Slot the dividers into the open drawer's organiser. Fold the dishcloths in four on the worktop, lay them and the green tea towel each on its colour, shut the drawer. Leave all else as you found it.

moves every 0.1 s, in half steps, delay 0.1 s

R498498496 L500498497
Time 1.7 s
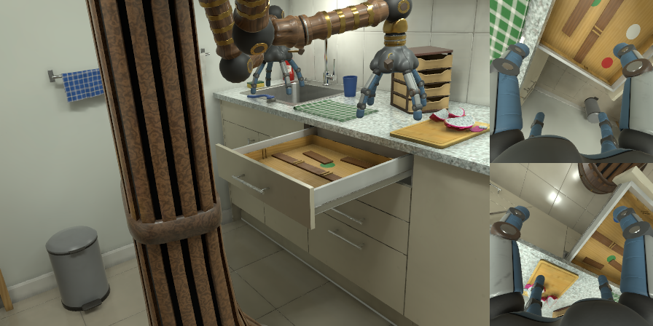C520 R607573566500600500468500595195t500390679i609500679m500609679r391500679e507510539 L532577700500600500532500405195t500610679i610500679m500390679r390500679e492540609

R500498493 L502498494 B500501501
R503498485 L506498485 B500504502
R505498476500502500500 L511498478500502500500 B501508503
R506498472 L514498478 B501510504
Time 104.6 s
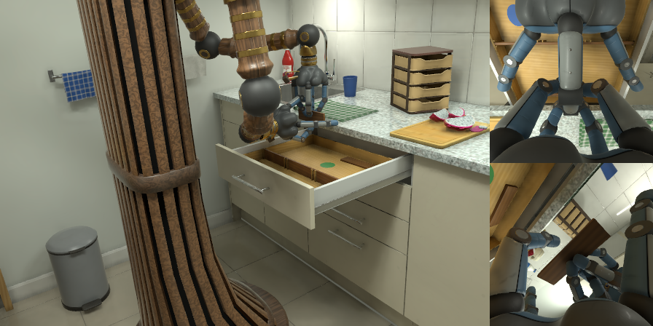C520 R560598652585500553500400500063t500458674i637500665m500540672r359500661e508548524 L559595651500600500403500523007t500513678i513502677m498486678r485497677e464529695

Rt500501499i506500495r496500497
Lm508521487r519512488
Ri505500496
R495498496i505500496 L501498498
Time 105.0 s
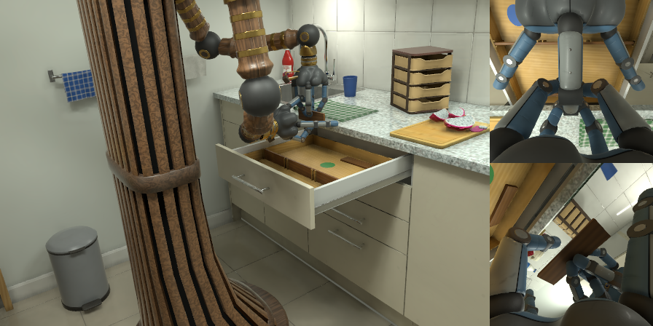C520 R560598652585500553500400500062t500459672i640500663m500540672r354500658e508548524 L559595651500600500403500523007t500513678i513502677m498486678r485497677e464529695

R492498494i505500496 L504498501i484491490r519513488
R485500489 L509498504
R481500486i502500498 L511498508
R479498485 L513498509
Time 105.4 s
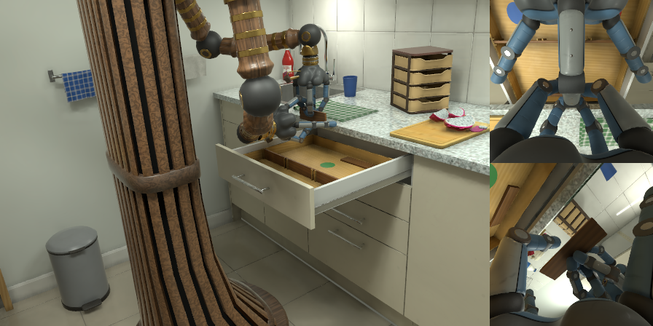C520 R557598650585500553500400500062t500459672i645500658m500540672r354500658e508548523 L560594652500600500403500523007t500513678i513502677m498486678r485497677e465528695

R476498485 L514498508t500483489i484490490m509521487r519514488
R476498485 L516498509
R477498483e492500491 L516500509
R479500485e489500492 L512498507
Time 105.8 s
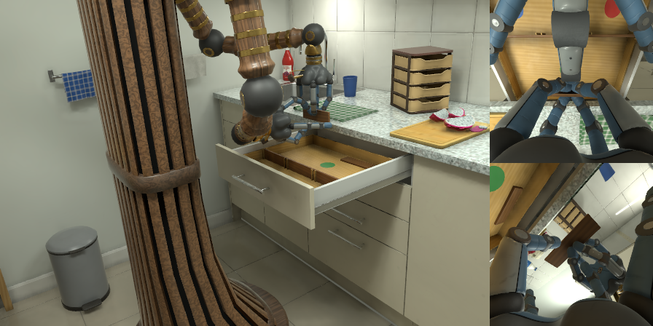C520 R552598647585500553500400500062t500459672i646500657m500540672r354500658e509547521 L564595655500600500403500523007t500513678i513502677m498486678r485497677e468527696

R483498490 L508498506i485489490
R486498495 L505498504
L502498501
hold
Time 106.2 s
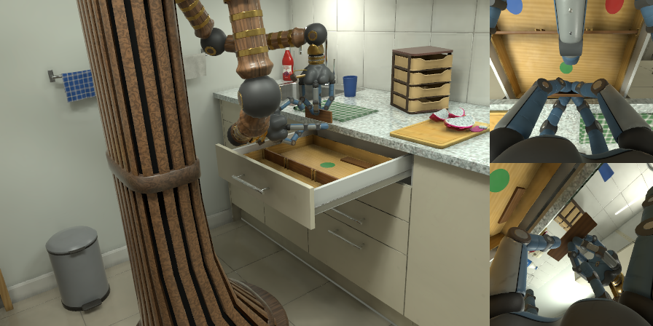C520 R549598646585500553500400500062t500459672i646500657m500540672r354500658e507547519 L566595656500600500403500523007t500513678i513502677m498486678r485497677e470526696

hold
Li485489491m510521486
R501498496t500504494m500495493
R504498491499500502500t500505493
R509498482498500503500t500505493m500495493
R516498472496500505500
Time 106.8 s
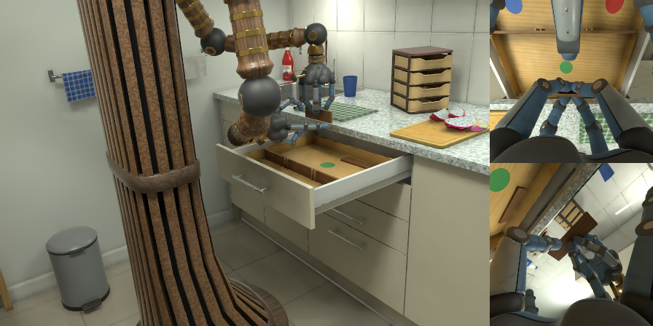C520 R550598645585501553500400500053t500463667i646500657m500536666r354500658e508547518 L566594656500600500403500523007t500513678i513502677m498486678r485497677e470526696

R525498459496500509500
R532498449495500511500t500500502i499500501m500498499
R539498440492500511500t500500503i495500504m500495498r504500504 Lt500482488m511521486r518515488
R542496432491500513500t500500499i499500500m500501500r499500500e532474429
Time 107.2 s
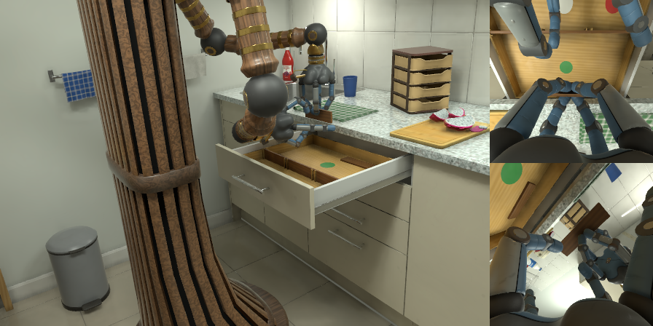C520 R555598637585508553507400504048t500466664i646500657m500534663r354500658e511545509 L566595656500600500403500523007t500513678i513502677m498486678r485497677e470526696

R544496430491500516500t500500499i501500499e532470426
R540496435491500516500t500500498m500503501e525468432
R538496441488500516500e522468437
R533496448483496517500e522466439
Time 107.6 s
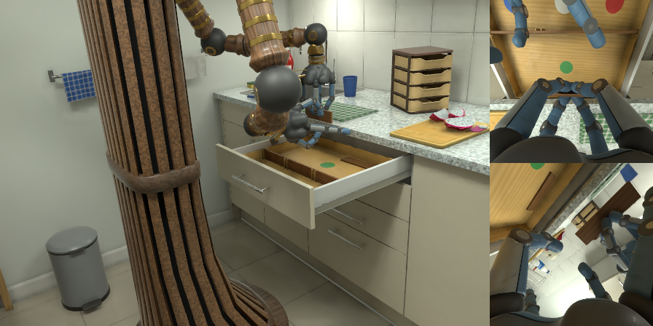C520 R566598620582523552520403512049t500466664i646500658m500534663r355500658e519536489 L566594656500600500403500523007t500513678i513502677m499486678r485497677e470526696

R530496452479492519500e525462442
R528496456477490521500e530460445
R528496456477490521500e538458451 L497500500
R528496456477490521500e546456457 L494500501500498500500
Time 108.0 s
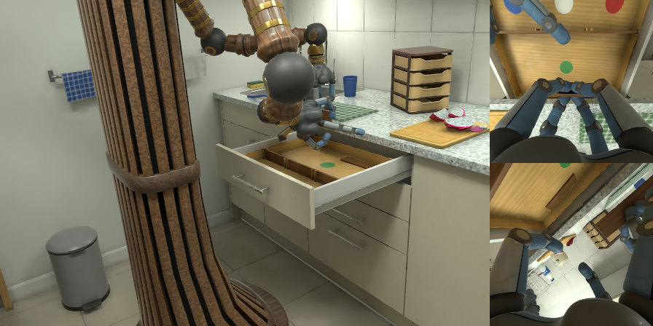C520 R572599611575541551532409527049t500466664i646500658m500534663r355500658e523530479 L566594656500600500403500523007t500513678i513502677m499486678r485497677e470526696

R526494457477490521500e556452464 L490500503500492500500
R524496461476490522500e567450472 L484500505500488500500
R524496463476490522500e564452477 L478500509500486500500t500481488m512521486r517515489
R524496463477490521500e551458481 L473502510500482500500e476510499
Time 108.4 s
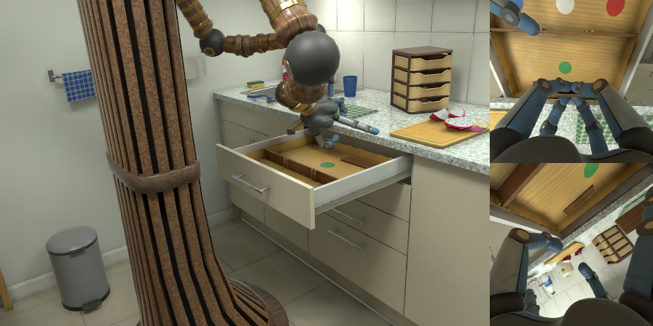C520 R578599600561564547544423546049t500466664i646500658m500534663r355500659e538516469 L564595657500600500401500517007t500513678i513502677m499486678r485497677e466528695

R522496464477490521500e543460485 L467504511500476500500
R520496465476490522500e543464492 L463504513500472500500
R519496467475490521500e546468499 L460506510500470500500
R517496470475490521500e546472504 L461506509500470500500
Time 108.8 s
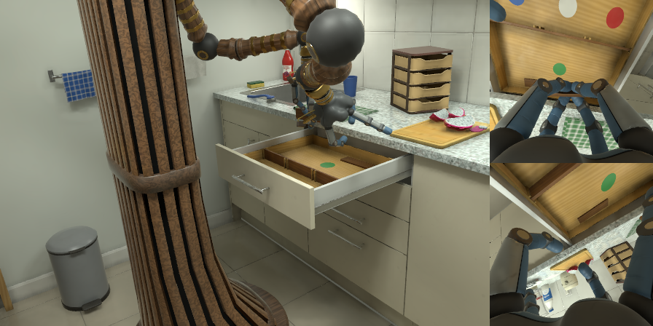C520 R583599592546580539551440562049t500466664i646500658m500534663r355500659e547508466 L557596659500600500400500498007t500513678i513502677m499486678r485497677e457532693

R515496473476490522500e543474509 L463508503500470500500
R515498476476490522500e539480514 L467508498502470501500
R514498478476490522500e536490519 L466508492502470501500
R510498480476490522500e531498525 L465506490500470500500
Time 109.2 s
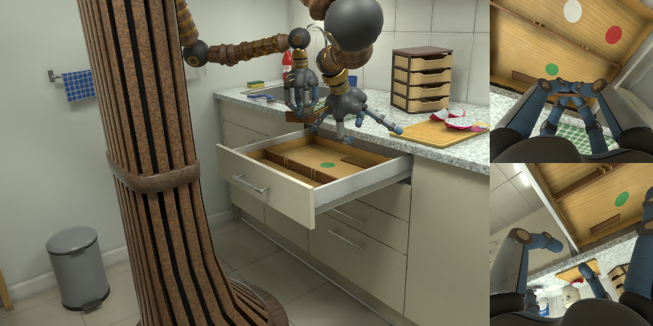C520 R586599586531591529553458574049t500466664i646500658m500534663r355500659e553504467 L551598660500600500403500478007t500513678i513502677m499486678r485497677e451535689

R507498483476490519500e528506530 L464506491500468500500
R504498488476490519500e523514537 L463506490500468500500
R504500491479492519500e513522539 L462508487500470500500
R502498494481492516500e504528538 L463508486500470503500
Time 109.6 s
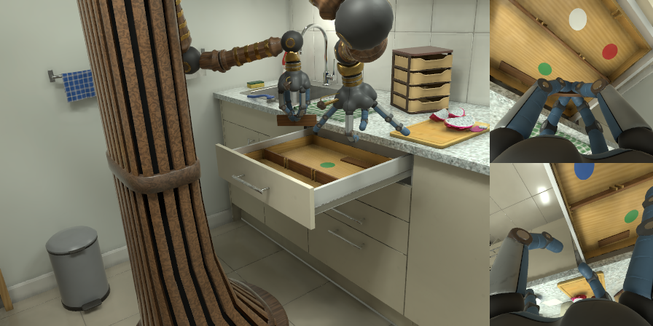C520 R587599582514598514551481584049t500466664i646500658m500534663r355500659e559505473 L544599657501600500411501455007t500513678i513502677m499486678r485497677e442540681

R500498497483494513500e501528536 L462508487500470503500
R498498499487496511500e504524532 L463508486500470500500
R497498500491496508500e501520526 L463508486500470500500
R497500500494498505500e495518521 L462510484500470500500
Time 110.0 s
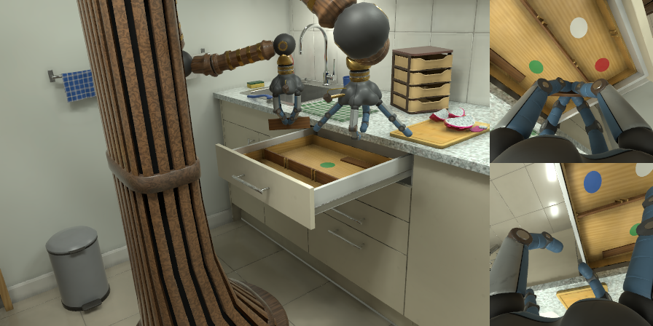C520 R588598581503600503548496587049t500466664i646500658m500534663r355500659e559510479 L536601654500600500424500436007t500513678i513502677m499486678r485497677e434543676

R497500500496500502500 L462512484499470502500
Re497508508 L463512483499470502500
L464514481500470500500
L463516483500470500500
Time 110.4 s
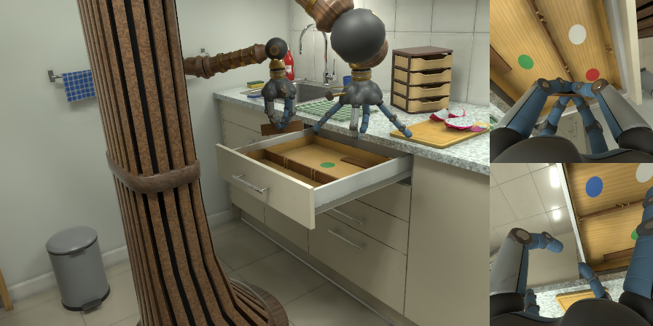C520 R587599580500600500548500588049t500466664i646500658m500534663r355500659e558513482 L528605650500600500443500418007t500513678i513502677m499486678r485497677e426543675

L465518484499470502500
L467520484499470502500e484492515
R497498500 L470520483500472500500e490488530
L473520485500476500500e494486532
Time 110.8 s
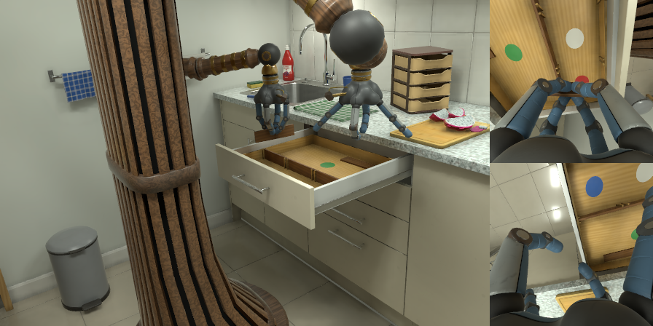C520 R587599580500600500548500588049t500466664i646500658m500534663r355500659e558513482 L521608647500600500461500408007t500513678i513502677m499486678r485497677e422542677

L478524489500482500500e495490524
L482528491498488499500
L486526492497492500500
L491518496499494502500
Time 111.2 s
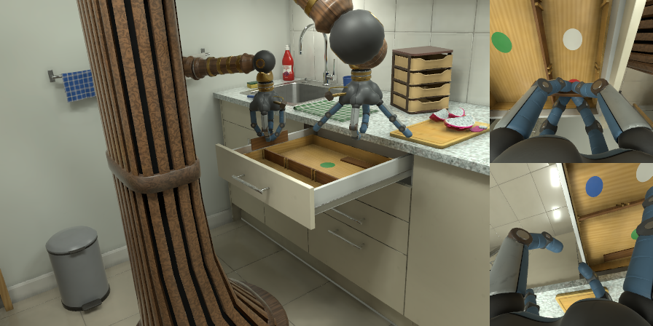C520 R587599581500600500548500588049t500466664i646500658m500534663r355500659e558513482 L516615644500600500475500403007t500513678i513502677m499486678r485497677e420539682

L494510498
L497504500
hold
hold
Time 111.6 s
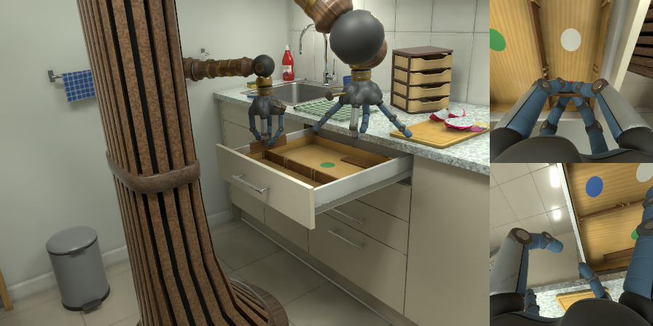C520 R587599580500600500548500588049t500466664i646500658m500534663r355500659e558513482 L516617643499600500477500403007t500513678i513502677m499486678r485497677e420540682

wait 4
R496498502
hold
hold
hold
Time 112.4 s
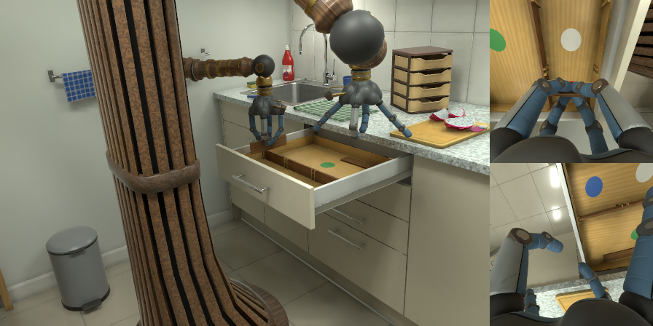C520 R587599581500600500548500588049t500466664i646500658m500534663r355500659e558513482 L516617644499600500477500403007t500513678i513502677m499486678r485497677e420540682

L498502499
L498508499499498502500
L500514497496498505500
L501518498495498506500
L501518498495498506500
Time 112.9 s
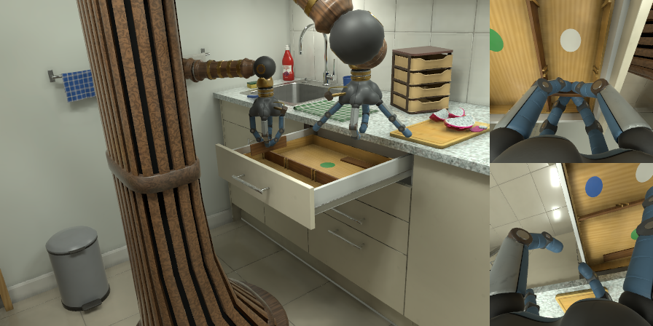C520 R587599581500600500548500588049t500466664i646500658m500534663r355500659e558513482 L516619643497600499478498402007t500513678i513502677m499486678r485497677e421540681

L500518497495498506500
L500518497495498506500
L500518500496496505500
L500516500496498505500
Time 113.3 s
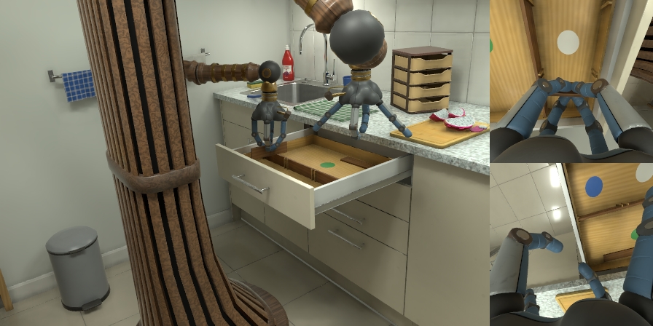C520 R587599581500600500548500588049t500466664i646500658m500534663r355500659e558513482 L517623642492600495480494402007t500513678i513502677m499486678r485497677e423542677

L500510497498498503500
L498504499
L499500502500500500500
hold
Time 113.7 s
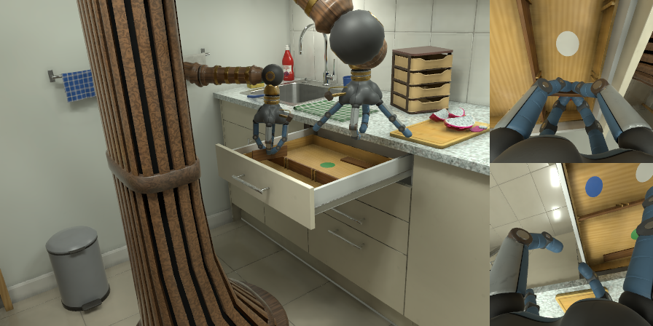C520 R587599581500600500548500588049t500466664i646500658m500534663r355500659e558513482 L517626642489599493482491402007t500513678i513502677m499486678r485497677e425543675

hold
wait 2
L496500502
hold
hold
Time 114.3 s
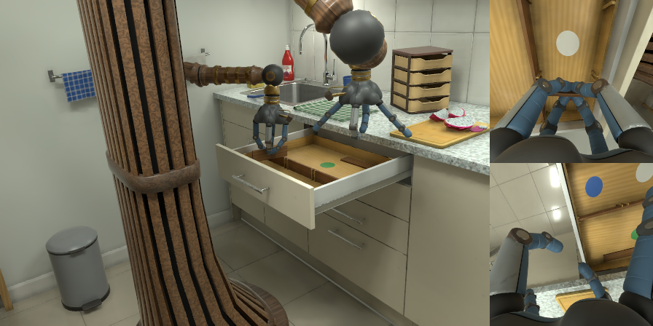C520 R587599581500600500548500588049t500466664i646500658m500534663r355500659e558513482 L517626642489599493482491402007t500513678i513502677m499486678r485497677e425543675

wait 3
L497502500
L497504500
L497504500500498500500
L497504500
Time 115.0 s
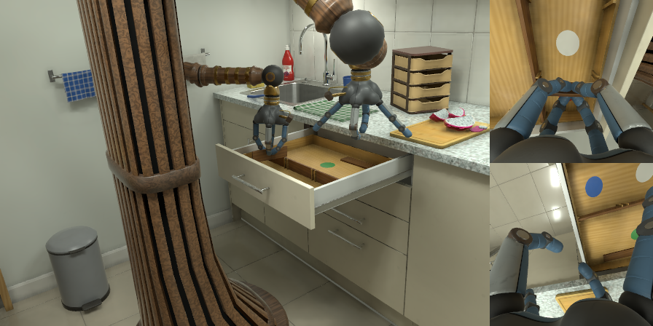C520 R587599581500600500548500588049t500466664i646500658m500534663r355500659e558513482 L517627642489599493482491402007t500513678i513502677m499486678r485497677e425543675

L499506502
L499506502
L497506500
L497506500
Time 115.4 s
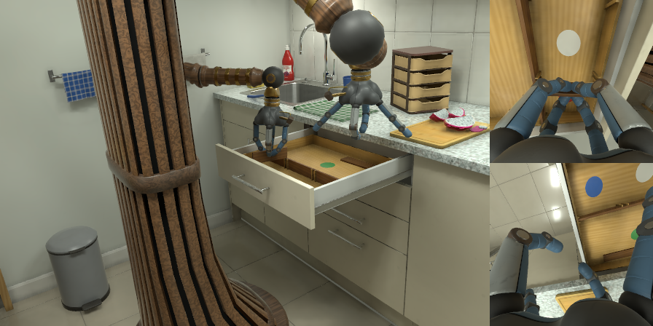C520 R587599581500600500548500588049t500466664i646500658m500534663r355500659e558513482 L517628643489599493482491402007t500513678i513502677m499486678r485497677e425543675

L497506500500498500500
L497504500
L497504500
L497504500
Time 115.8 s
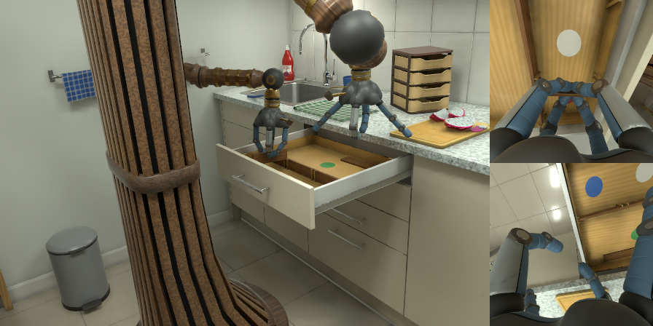C520 R587599581500600500548500588049t500466664i646500658m500534663r355500659e558513482 L517630643489599493483491402007t500513678i513502677m499486678r485497677e425543675

L497504500
hold
L497502500
hold
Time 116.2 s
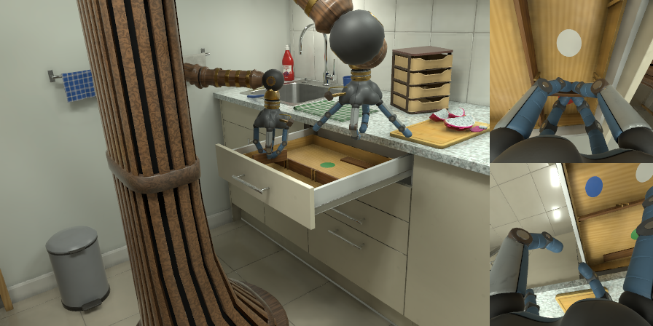C520 R587599581500600500548500588049t500466664i646500658m500534663r355500659e558513482 L517630643489599493483491402007t500513678i513502677m499486678r485497677e425543674

hold
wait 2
L500498500
hold
L502500501500498500500
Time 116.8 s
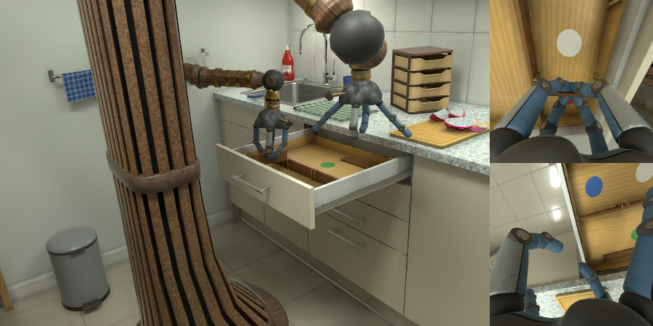C520 R587599581500600500548500588049t500466664i646500658m500534663r355500659e558513482 L517631643489599493483491402007t500513678i513502677m499486678r485497677e425543674

L502500501501498498500
L499500502502500497500
L499500502502500497500
L499502502502500497500
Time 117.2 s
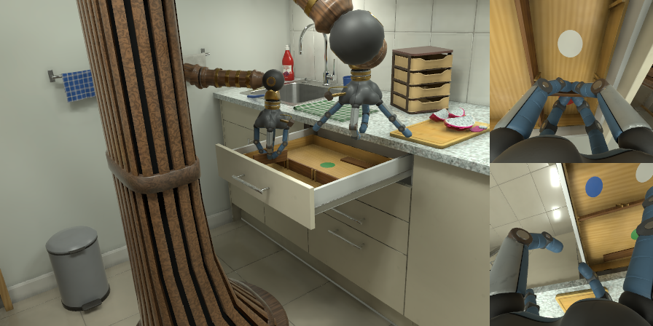C520 R587599581500600500548500588049t500466664i646500658m500534663r355500659e558513482 L517631642490599494484492402007t500513678i513502677m499486678r485497677e425543674

L497502500502500494500
L496502502502500494500
L496502502502500497500
L497500500502500497500
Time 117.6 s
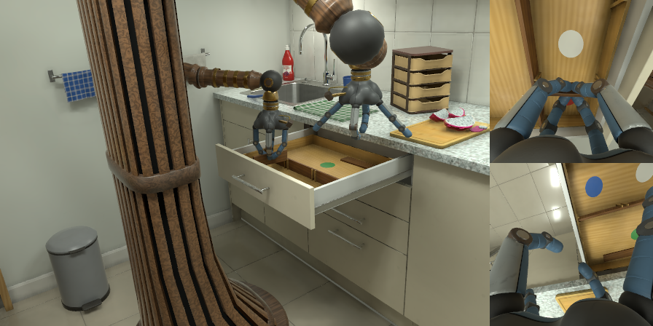C520 R587599581500600500548500588049t500466664i646500658m500534663r355500659e558513482 L517631642492600495484494401007t500513678i513502677m499486678r485497677e424542676

L497500500504500495500
L496502499502500494500
L496502499501500496500
L497502500502500497500
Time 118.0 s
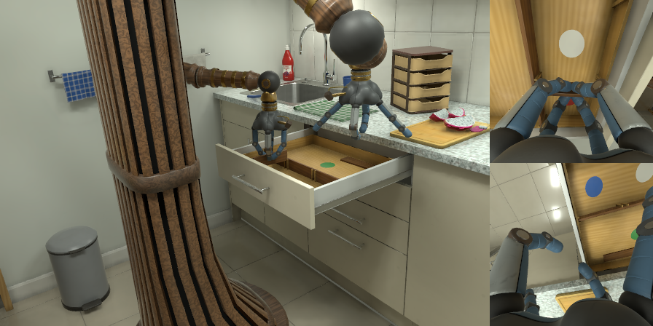C520 R587599581500600500548500588049t500466664i646500658m500534663r355500659e558513482 L517632642495600497484496401007t500513678i513502677m499486678r485497677e423542677

L497504500502500497500
L497504500502500497500
L497506500
L497508500e498502493
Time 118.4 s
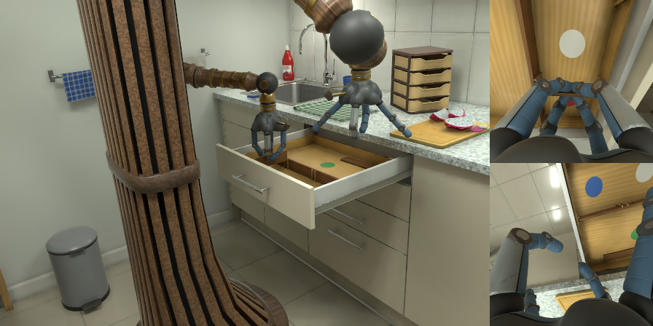C520 R587599581500600500548500588049t500466664i646500658m500534663r355500659e558513482 L516633642497600499484498401007t500513678i513502677m499486678r485497677e422541678

L497510500e499504492
L497508500
L497506500
hold
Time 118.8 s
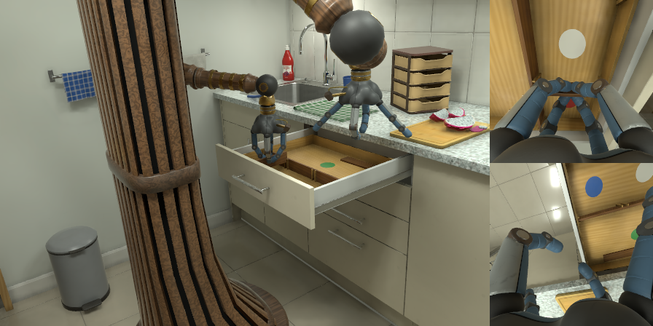C520 R587599581500600500548500588049t500466664i646500658m500534663r355500659e558513482 L516635642497600499484498401007t500513678i513502677m499486678r485497677e422542677

hold
L499500502
hold
hold
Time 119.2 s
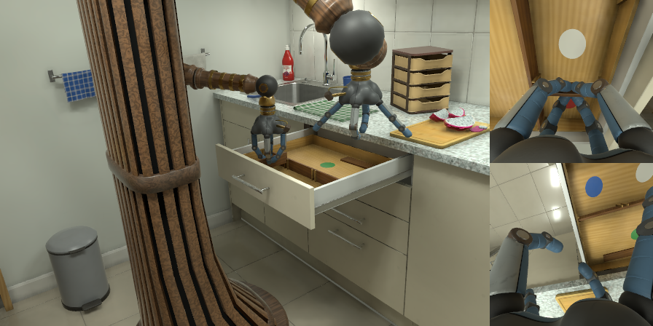C520 R587599581500600500548500588049t500466664i646500658m500534663r355500659e558513482 L516635642497600499484498401007t500513678i513502677m499486678r485497677e422542677

hold
L497500500
hold
L497502500
L498504499
L498504499501502498500
L497504500
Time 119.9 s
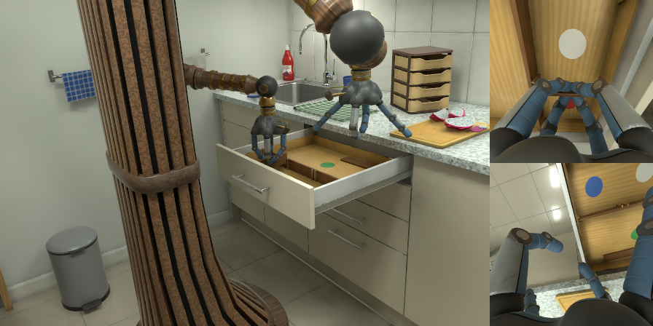C520 R587599581500600500548500588049t500466664i646500658m500534663r355500659e558513482 L516636642497600499484498401007t500513678i513502677m499486678r485497677e422542677

L497506500
L497508500
L498506499
L498506499
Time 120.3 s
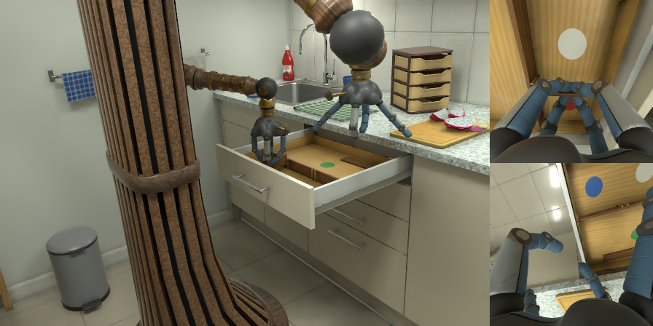C520 R587599581500600500548500588049t500466664i646500658m500534663r355500659e558513482 L516637642498600499483499401007t500513678i513502677m499486678r485497677e422542677

L497506500
L497506500
L497506500
L497506500
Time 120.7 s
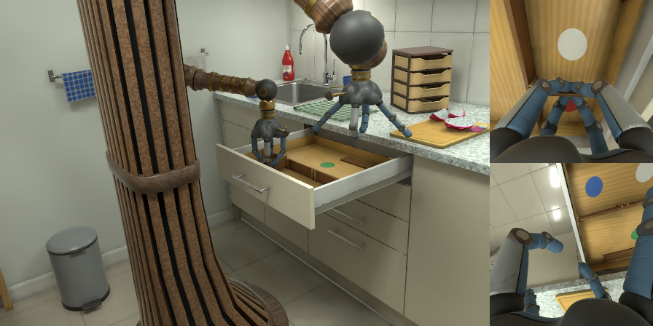C520 R587599581500600500548500588049t500466664i646500658m500534663r355500659e558513482 L516639642498600499483499401007t500513678i513502677m499486678r485497677e423542676

L497506500
L498506499
L498506499
L497506500
